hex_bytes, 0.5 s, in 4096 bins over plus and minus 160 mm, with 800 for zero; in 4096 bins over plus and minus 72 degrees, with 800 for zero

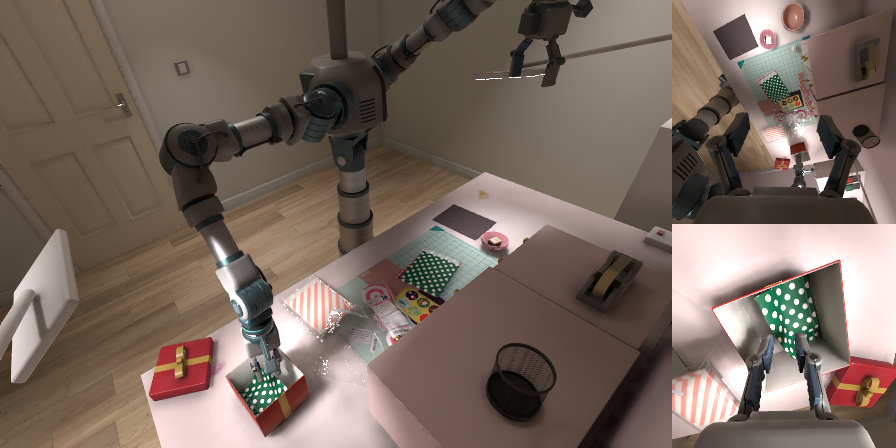R -222 720 416, -4 99 -14, -89 -10 -44, 28. L 404 224 772, 0 100 0, 29 0 -96, 85. Base. Camera 817, -5 60 80, 100 9 0

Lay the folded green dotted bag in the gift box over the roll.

82182D7457F57DFA34B4C8008008008008008001DF800800800
